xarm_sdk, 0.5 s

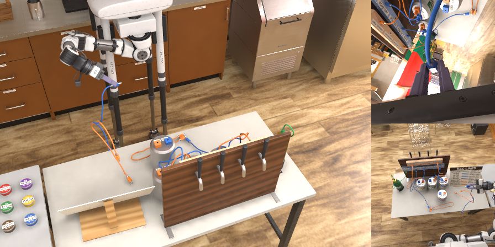R 650 -233 1298, 31 72 -62, -86 -7 -50, 17. Base. Camera 2066 -445 2450, -66 26 -71, 36 93 1
arm.set_servo_cartesian([649.8, -233.4, 1298.3, -141.0, 36.6, -59.9])
arm.set_gripper_position(135)
base.move(0.0, 0.0, 0.0)

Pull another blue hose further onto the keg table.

arm.set_servo_cartesian([674.2, -235.3, 1423.0, -121.4, 22.0, -62.9])
arm.set_gripper_position(4)
base.move(0.1, 0.0, 0.0)
